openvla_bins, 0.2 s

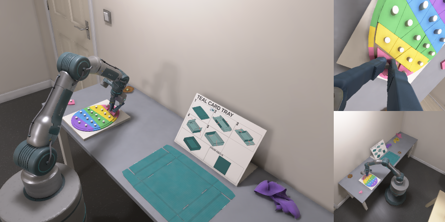R -334 -12 1668, -31 69 65, -84 -53 16, 10. Base. Camera 1768, 5 -82 -57

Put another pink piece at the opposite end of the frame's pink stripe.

128 133 130 128 128 128 7 128 128 128
